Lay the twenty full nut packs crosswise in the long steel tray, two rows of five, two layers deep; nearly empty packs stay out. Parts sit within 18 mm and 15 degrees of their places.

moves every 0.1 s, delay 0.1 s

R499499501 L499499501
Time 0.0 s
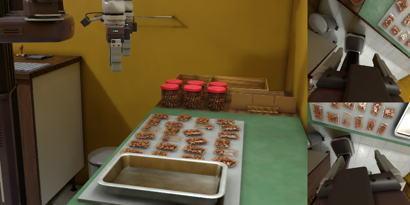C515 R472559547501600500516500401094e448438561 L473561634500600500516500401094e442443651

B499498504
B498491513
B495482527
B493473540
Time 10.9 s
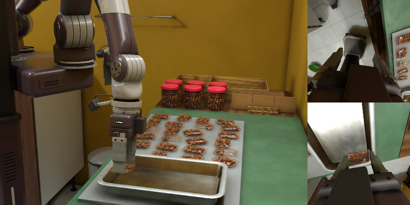C515 R484605459496599487476486404065e468489500 L465592625500600500570500429094e431474622

R498518501
R497513501
R497507502500501499510
R497503502500500499504
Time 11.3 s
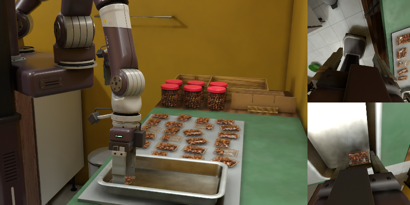C515 R484612459496599486475486404065e469495498 L465592625500600500570500429094e431474622

R498500501500500500500
hold
hold
hold
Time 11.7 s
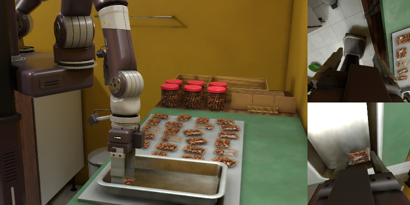C515 R484613459497599487475486404069e469496497 L465592625500600500570500429094e431474622

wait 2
R499487500
R500476501500500500506
R502476505501499500500
R505483513503498499500
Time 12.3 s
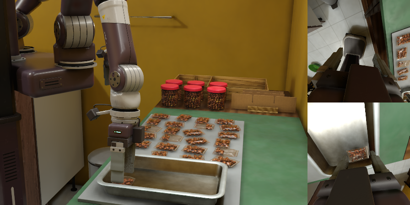C515 R484608459497599486475486404075e468492499 L465592625500600500570500429094e431474622

R513489527506497498500
R521494542509495498500
R526497554509493499500
R528500558506493499500
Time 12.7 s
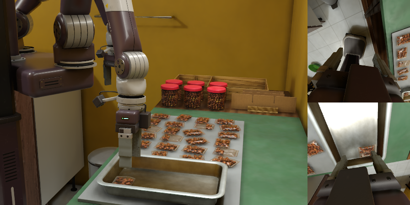C515 R489603470499600494480494402075e470486504 L465592625500600500570500429094e431474622

R527503558504493499500e517499528 Le501500500
R525506554502493499500
R521506544501494499500
R516506534501495499500
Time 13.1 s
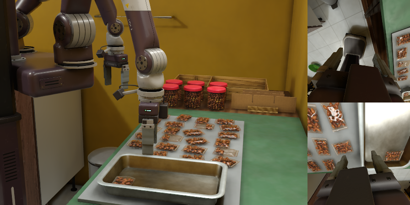C515 R502604496500600499491499400075e479485517 L465592625500600500570500429094e431474622

R509504520
R504502511
hold
R499499502501499500500
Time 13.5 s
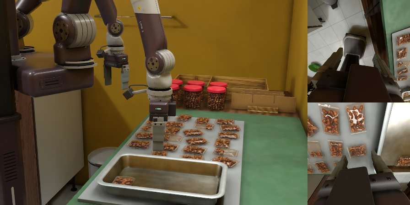C515 R506606503500600499494499400075e481486520 L465592625500600500570500429094e431474621

hold
R499499500500500500500
hold
hold
R499511501500501500500
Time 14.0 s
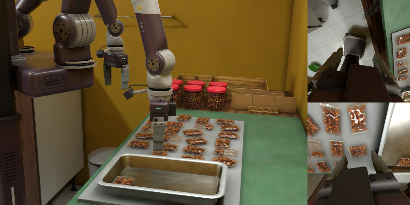C515 R506606504500600500495500400075e481486520 L465592625500600500570500429094e431474622

R499522501500503500500
R499523501
R499516500
R499507501
